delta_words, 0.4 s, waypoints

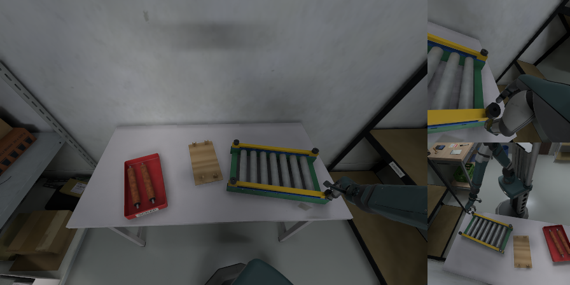R 472 641 290, -9 99 9, 71 0 71, 25, tips 15 19 124, 16 75 126, 6 44 74. Base. Head 48 49. Camera 742, 0 75 66, 100 0 0

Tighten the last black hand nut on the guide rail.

R left 1 up 1 away 1 tipnear 6 ccw 14 tipright 8 close 1t500500500i500500500m500500500 B500500500
